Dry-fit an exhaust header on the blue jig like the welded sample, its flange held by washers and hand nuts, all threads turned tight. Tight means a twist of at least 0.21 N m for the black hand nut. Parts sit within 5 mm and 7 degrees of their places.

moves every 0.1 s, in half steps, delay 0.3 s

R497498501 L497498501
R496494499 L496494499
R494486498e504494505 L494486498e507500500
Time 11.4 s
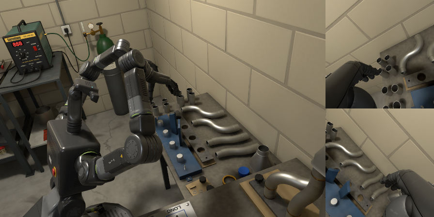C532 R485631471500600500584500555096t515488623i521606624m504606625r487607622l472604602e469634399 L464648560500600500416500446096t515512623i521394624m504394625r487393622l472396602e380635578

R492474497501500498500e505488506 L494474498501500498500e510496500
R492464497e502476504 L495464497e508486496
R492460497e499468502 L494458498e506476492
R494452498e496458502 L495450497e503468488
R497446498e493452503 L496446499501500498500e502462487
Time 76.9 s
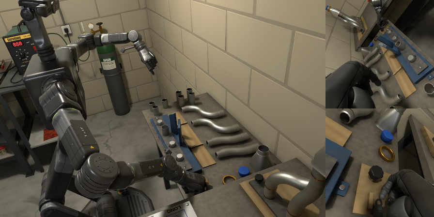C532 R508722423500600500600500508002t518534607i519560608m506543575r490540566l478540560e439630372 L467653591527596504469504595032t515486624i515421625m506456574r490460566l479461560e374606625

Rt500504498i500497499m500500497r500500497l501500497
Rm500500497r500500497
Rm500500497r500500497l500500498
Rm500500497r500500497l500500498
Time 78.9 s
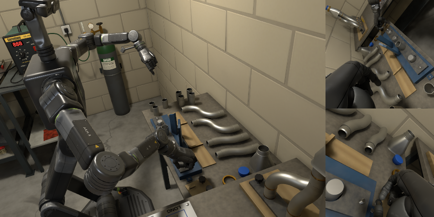C532 R501708448500600500599500513003t518534606i518559608m506544568r490542560l479540554e443635378 L467653591527596504469504595032t515486624i515421625m506456574r490460566l479461560e374606625

hold
hold
hold
hold
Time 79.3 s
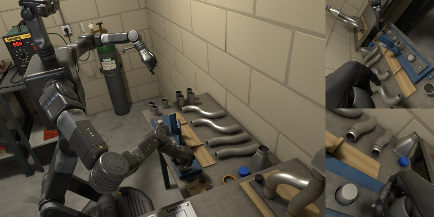C532 R500710451500600500599500513003t518534606i518559608m506544568r490542560l479540554e444636379 L467653591527596504469504595032t515486624i515421625m506456574r490460566l479461560e374606625

R501500498
R501502498501500498500
R500504500502500497500
R500506500503500495500
R498508499
R498510499
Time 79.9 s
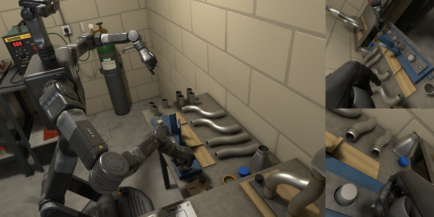C532 R500711451501600500599499513003t518534606i518559608m506544568r490542560l479540554e444636379 L467653591527596504469504595032t515486624i515421625m506456574r490460566l479461560e374606625

R498510499
R500510500
R500510500
R500510500
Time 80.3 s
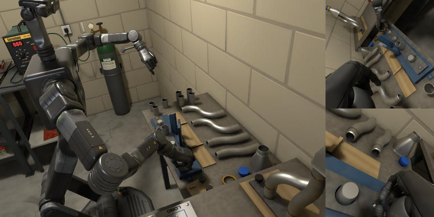C532 R500713451503600501599497513003t518534606i518559608m506544568r490542560l479540554e443637379 L467653591527596504469504595032t515486624i515421625m506456574r490460566l479461560e374606625

R498508499
R498504499
hold
hold
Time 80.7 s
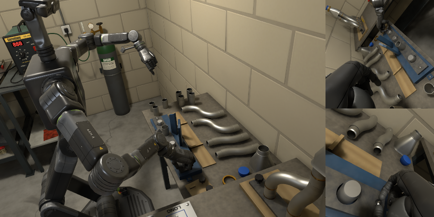C532 R500715451503600501599497513003t518534606i518559608m506544568r490542560l479540554e443639380 L467653591527596504469504595032t515486624i515421625m506456574r490460566l479461560e374606625

hold
Rt500501500
Rt500499500i500499500
Ri500501500
Rt500498500i500502500
Rt500497500i499504500m500500501r500500501l500500501
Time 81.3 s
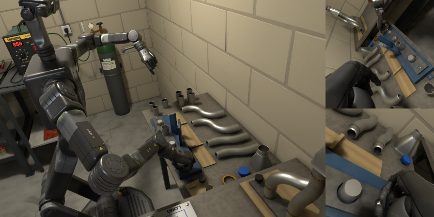C532 R500715451503600501599497513003t518534606i518559608m506544568r490542560l479540554e443639380 L467653591527596504469504595032t515486624i515421625m506456574r490460566l479461560e374606625

Rt500498500m500500502r500500502l500499502
Rm500499505r499500503l500499504
Ri500501500r499500503l500499503
hold
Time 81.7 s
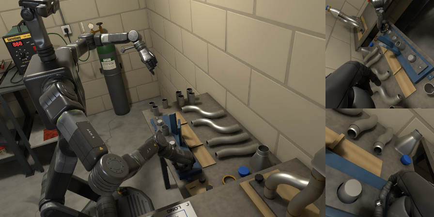C532 R500715451503600501599497513007t518531606i518562608m506544568r490542560l479540555e443639380 L467653591527596504469504595032t515486624i515421625m506456574r490460566l479461560e374606625

Rm500500502r500500502l500500502
R500492500
R498484499
R498476499r500499501
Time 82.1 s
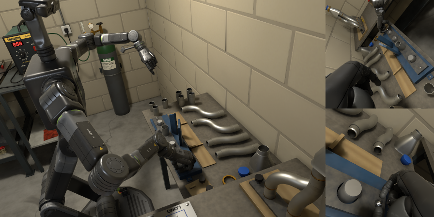C532 R500715451503600501599497513008t518530606i518563608m507543573r490541564l478539558e443639380 L467653591527596504469504595032t515486624i515421625m506456574r490460566l479461560e374606625

R498472499
R499474497
hold
hold
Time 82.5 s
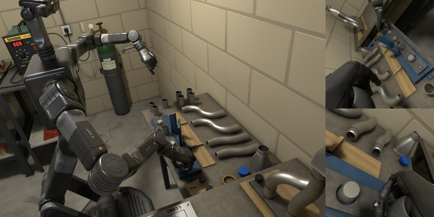C532 R500711451503600501599497514008t518530606i518563608m507543574r490541565l478539560e443637379 L467653591527596504469504595032t515486624i515421625m506456574r490460566l479461560e374606625

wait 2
Rt500497505i499504506
Rt500486514i497517515
Rt501471518i497532516
Rt501463512i499536509
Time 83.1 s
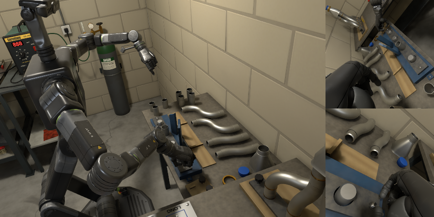C532 R500710451503600501599497513009t518530607i518564609m507543574r490540566l478539560e443636378 L467653591527596504469504595032t515486624i515421625m506456574r490460566l479461560e374606625

Rt499471504
Rt497485498i501510498
Rt497495498
Rt498498499
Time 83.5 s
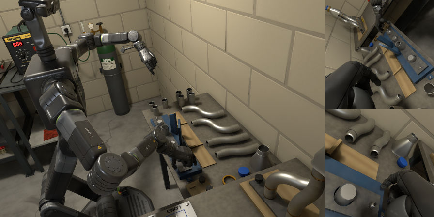C532 R500710451503600501599497513065t518493624i515604624m507543574r490540566l478539560e443636378 L467653591527596504469504595032t515486624i515421625m506456574r490460566l479461560e374606625

hold
hold
R500498500
hold
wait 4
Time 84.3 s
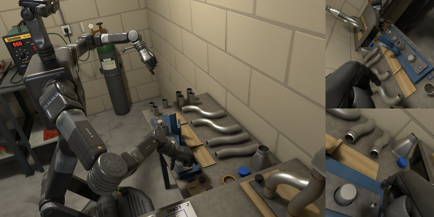C532 R500710451503600501599497513069t515488623i515601625m507543574r490540566l478539560e443636378 L467653591527596504469504595032t515486624i515421625m506456574r490460566l479461560e374606625

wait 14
R492484509t500504501i499500500
R481470521t500513502i500494500
R468462536t500517501i500489500
R458464551504500501500t500515501i500489500
R449464567511498505500t500512500i500490500e514512519
R444466578516494509500t500506500i500495500e517512521
R443468587519492511500t500505500i500496500
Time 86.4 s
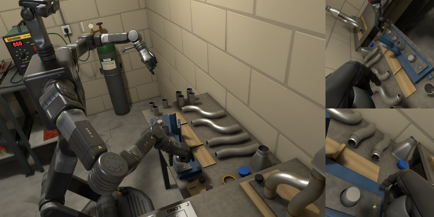C532 R496704456503600502599497513051t515502624i515592626m507543574r490540566l478539560e444637380 L467653591527596504469504595032t515486624i515421625m506456574r490460566l479461560e374606625

R444472590521492515500t499500500i500501500
R447472595523490513500t500505500i500496500m500500499l501500499
R451476597523490513500t500501500i500498500m500500501l501500500
R456480600524490511500t500501500m499500500
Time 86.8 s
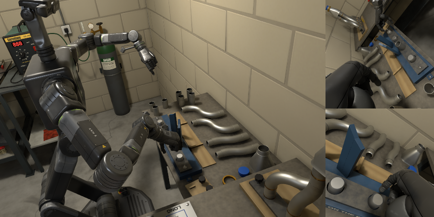C532 R485698472497599513599501517039t515510624i515585626m507543574r490540566l478539560e447641385 L467653591527596504469504595032t515486624i515421625m506456574r490460566l479461560e374606625

R459482603524490511500t500506500i500494500m500500498r500500498l500500498e518534558
R463484603522488510500t500499500i500499500m500501500r500500501l500499500e519532564
R468486607520488509500m500500501r500500501l500500501e519534568
R473490607522488507500l500500501e514536572
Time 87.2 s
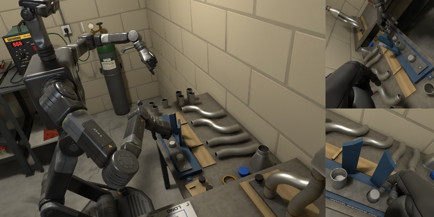C532 R475694493487595527597506524036t515512624i515583626m506543574r490540566l479539559e450649395 L467653591527596504469504595032t515486624i515421625m506456574r490460566l479461560e374606625

R479490609522486507500e511532576
R483494610520486506500e509528579
R490496610519486504500e510522582
R495500610518488502500e508518583
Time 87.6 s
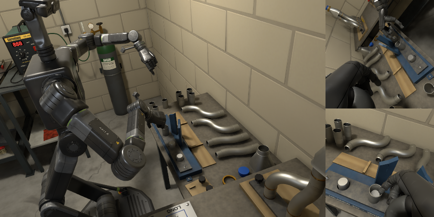C532 R468691515478589539594508533036t515511624i515582626m506543574r490540566l478539560e454655410 L467653591527596504469504595032t515486624i515421625m506456574r490460566l479461560e374606625

R500504609518488502500e506514584
R505510610516486501500e503510587
R508514609516486499500e502506589
R511520604514488497500e500502589
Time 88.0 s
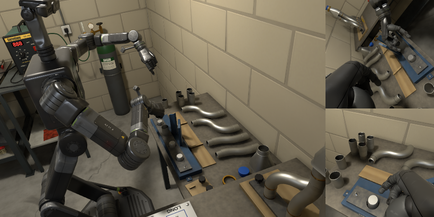C532 R466691538471583547590506543036t515511624i515582626m506543574r490540566l478539560e455659427 L467653591527596504469504595032t515486624i515421625m506456574r490460566l479461560e374606625

R512526596513490499500e496498584
R510532582508494498500e491498576
R505534564506496499500
R500532546
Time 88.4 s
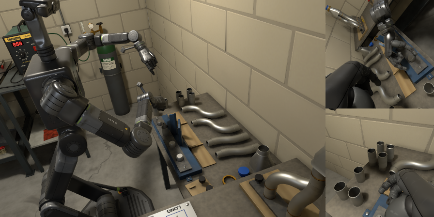C532 R468694560467578552585502552036t515511624i515582626m506543574r490540566l478539560e456659445 L467653591527596504469504595032t515486624i515421625m506456574r490460566l479461560e374606625

R496526531
R495516514
hold
R499500497
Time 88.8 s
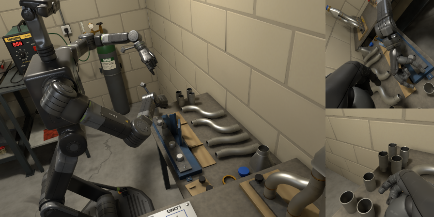C532 R468701573465576554584500555036t515511624i515582626m506543574r490540566l478539560e453659455 L467653591527596504469504595032t515486624i515421625m506456574r490460566l479461560e374606625

hold
hold
hold
hold
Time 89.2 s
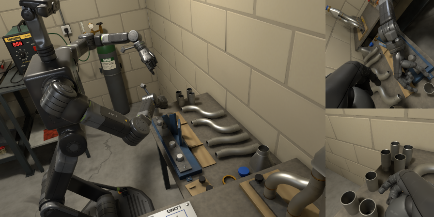C532 R468702574465577554584500554036t515511624i515582626m506543574r490540566l478539560e452660456 L467653591527596504469504595032t515486624i515421625m506456574r490460566l479461560e374606625

R498496496
hold
hold
R499498497
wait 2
R495508504
R489518512t500503500i500497500
R485526519t500506500i500495500
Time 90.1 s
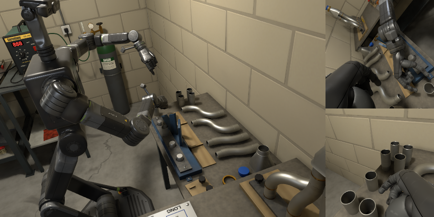C532 R468702574465577554584500554036t515511624i515582626m506543574r490540566l478539560e452660456 L467653591527596504469504595032t515486624i515421625m506456574r490460566l479461560e374606625

R485526521e488498528
R488524518t500504500i500495500e495492525
R491516513t500504500i500495500e500492522
R494508505i500494500e499496512
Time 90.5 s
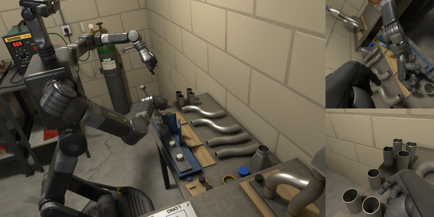C532 R465707577465577554584500554030t515516625i515578626m506543574r490540566l478539560e450660460 L467653591527596504469504595032t515486624i515421625m506456574r490460566l479461560e374606625

Rt500504500i500494500
Rt500504500i500494500
R499498497t500504500i500494500
Rt500501500i500498500
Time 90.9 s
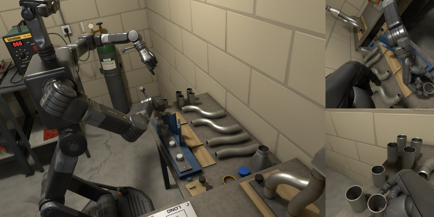C532 R464710580465577554584500554023t515519625i515572626m506543574r490540566l478539560e450659463 L467653591527596504469504595032t515486624i515421625m506456574r490460566l479461560e374606625

R499496497t500508499i501491498m500500499r500500499l501500499
R498484496t501516496i502484495m500500497r500500497l501500497
R497470493t501521494i502479493e500504493
R495454479m500500497r500500497e505504475
R491450460t502522494i503480494m500500497r500500497l501501497e510506456
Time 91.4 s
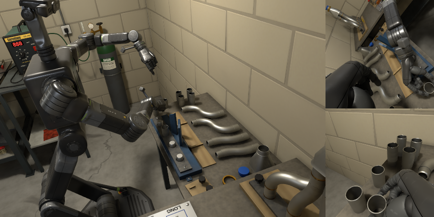C532 R464710579465577554584500554020t515521625i515569626m506543574r490540566l479539559e450659462 L467653591527596504469504595032t515486624i515421625m506456574r490460566l479461560e374606625

R490446437500504500500t502521495m500500497e514508434
R488448422503508499500m500500497r500500497e508514421
R489448406504516498500m500500497r500501497l500500498
R492450395507522497500
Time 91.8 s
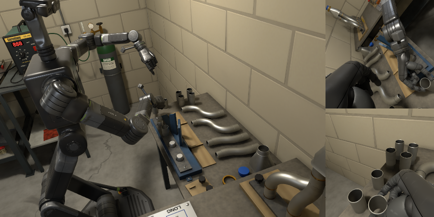C532 R463701574466577554584500554019t515522624i515568625m506543570r490540562l479540555e452661454 L467653591527596504469505595032t515486624i515421625m506456574r490460566l479461560e374606625

R498456390507526497500m500500497r500501497l500500498
R502462387507528497500
R507468386507526497500e467510403
R511472384506526499500m500501498r500501499l500501499e470500402
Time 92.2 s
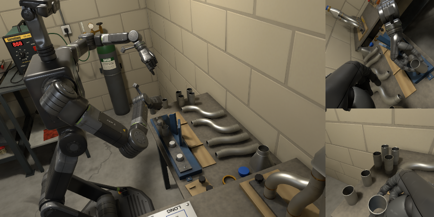C532 R462691556474575560590497543019t515522624i516568625m506543567r490541559l479540553e448666434 L467653591527596504469505595032t515486624i515421625m506456574r490460566l479461560e374606625

R517478386504524498500e472492403
R521482388503522499500e469486404
R526488387503520499500t503521495m500501499r499501499l500501499e472476403
R531492388502518501500e474464403
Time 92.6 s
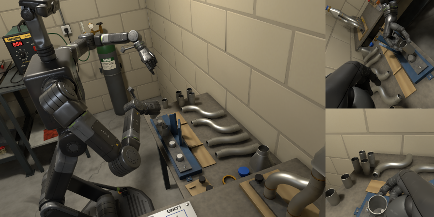C532 R465685534487573567596494526019t515522624i516568625m506544564r490542557l479541552e442667415 L467653591527596504469505595032t515486624i515421625m506456574r490460566l479461560e374606625

R534496390500516500500e478454405
R538498391499514502500e480444409
R543504391499512502500e483434411
R548508395498508503500
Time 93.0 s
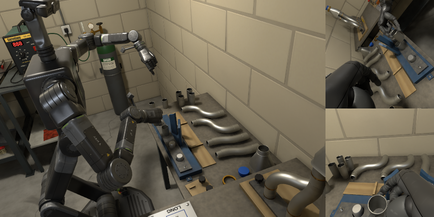C532 R471683512496572569599494513020t515522624i516568625m506545563r490543556l478542551e437660395 L467653591527596504469505595032t515486624i515421625m506456574r490460566l479461560e374606625

R551512397496506502500
R554516399495504504500
R550520408495502504500
R552522417495502504500
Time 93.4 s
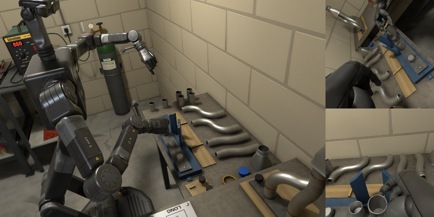C532 R480684490500573568600495505020t516522624i516568625m506545563r490543556l478542551e434646378 L467653591527596504469504595032t515486624i515421625m506456574r490460566l479461560e374606625

R546522432495500504500
R540520445
R527520460498500503500
R518518474
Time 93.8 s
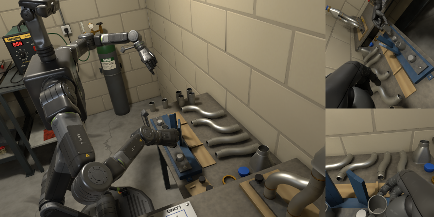C532 R490689473499576565600498504020t516522624i516568625m506545563r490543556l478542551e433635371 L467653591527596504469504595032t515486624i515421625m506456574r490460566l479461560e374606625

R509510487
hold
hold
hold
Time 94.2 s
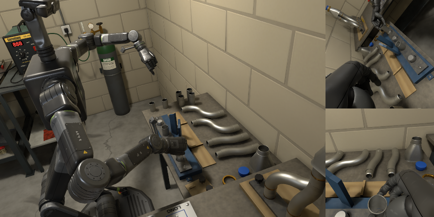C532 R495693465497576564600500504020t516522624i516568625m506545563r490543556l478542551e433632370 L467653591527596504469504595032t515486624i515421625m506456574r490460566l479461560e374606625

hold
R499498502
R499500502500498500500
hold
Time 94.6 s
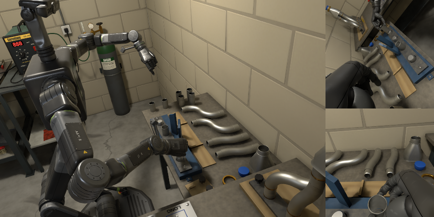C532 R495693465497577564600500504020t516522624i516568625m506545563r490543556l478542551e433632370 L467653591527596504469504595032t515486624i515421625m506456574r490460566l479461560e374606625

hold
R500498500
hold
hold
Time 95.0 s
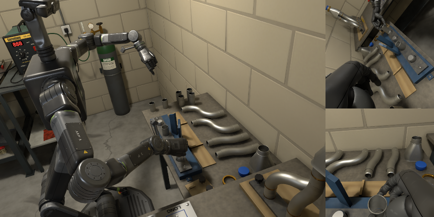C532 R495693466497577564600500505020t516522624i516568625m506545563r490543556l478542551e433632370 L467653591527596504469504595032t515486624i515421625m506456574r490460566l479461560e374606625

R499498502498500499500
R499500502497500498500
R499500502495500497500
R499500502492500497500
R501502503492500497500
R501504503495500497500e507502505
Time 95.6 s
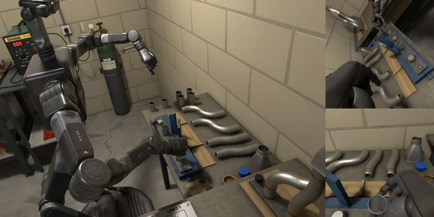C532 R495694466498578563600499505020t516522624i516568625m506545563r490543556l478542551e433633370 L467653591527596504469504595032t515486624i515421625m506456574r490460566l479461560e374606625

R500506500497500498500
R500508500
R498510499
R498510499
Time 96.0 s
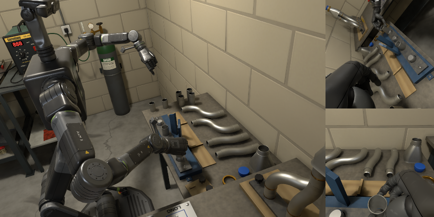C532 R496695466499580560600497505020t516522624i516568625m506545563r490543556l478542551e434633371 L467653591527596504469504595032t515486624i515421625m506456574r490460566l479461560e374606625

R501508498502500501500
R503508499504500505500
R502510497504500505500
R502508497504500505500
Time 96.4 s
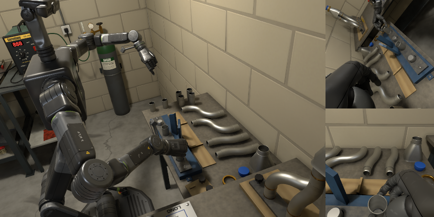C532 R496697466499580560600497505020t516522624i516568625m506545563r490543556l478542551e434634371 L467653591527596504469504595032t515486624i515421625m506456574r490460566l479461560e374606625

R502510497504500505500
R503508499
R500508500
R498510499
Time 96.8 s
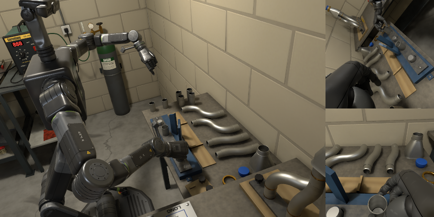C532 R496699466496578562600501505020t516522624i516568625m506545563r490543556l478542551e435635372 L467653591527596504469504595032t515486624i515421625m506456574r490460566l479461560e374606625

R498508499
R498506499499502497500
R497506501496502495500
R497508501495500494500
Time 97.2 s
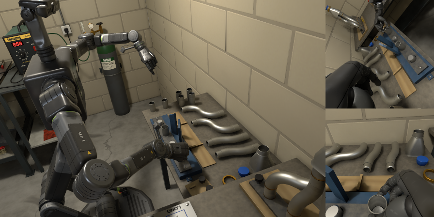C532 R496701466496578562600502505020t516522624i516568625m506545563r490543556l478542551e435636372 L467653591527596504469504595032t515486624i515421625m506456574r490460566l479461560e374606625

R497508501495500494500
R499504502496500495500
R499502502
hold
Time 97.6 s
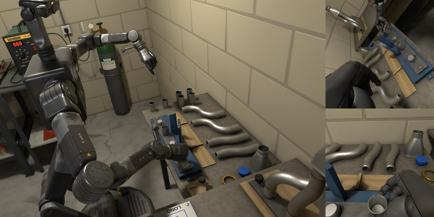C532 R496703466499580560600498505020t517522624i516568625m506545563r490543556l478542551e433638373 L467653591527596504469504595032t515486624i515421625m506456574r490460566l479461560e374606625

hold
hold
Rt500511498i501490498 L493512500501500498500t500503500i500497500
Rt500499500i500499500 L487528501503500495500
R498496499i500501500 L483546503506502487500
